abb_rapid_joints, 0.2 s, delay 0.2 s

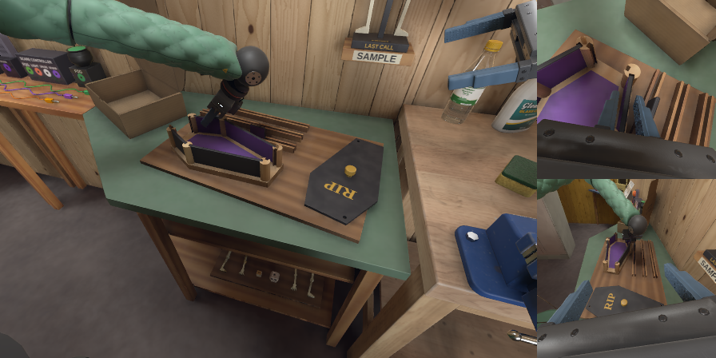R joints 62 64 -35 127 -61 56 -38, 614 -186 260, 20 90 -38, 96 -9 28, 110. L joints 115 41 -124 109 -96 105 152, 741 320 16, -1 66 -75, 100 2 0, 23. Torso joints 514. Camera 142 15 398, 71 15 -69, 20 -98 0
T_ROB_R: MoveAbsJ [61.8,64.2,-35.2,126.7,-61.1,55.8,-37.7], vmax, fine, tool0;
T_ROB_R: g_MoveTo 110.0;
T_ROB_L: MoveAbsJ [115.4,40.7,-123.8,108.8,-96.1,105.1,152.1], vmax, fine, tool0;
T_ROB_L: g_MoveTo 23.5;
Set_torso [514.2];

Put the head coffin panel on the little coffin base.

T_ROB_L: MoveAbsJ [118.2,41.2,-122.0,108.5,-95.9,106.3,146.9], vmax, fine, tool0;
T_ROB_L: g_MoveTo 17.5;
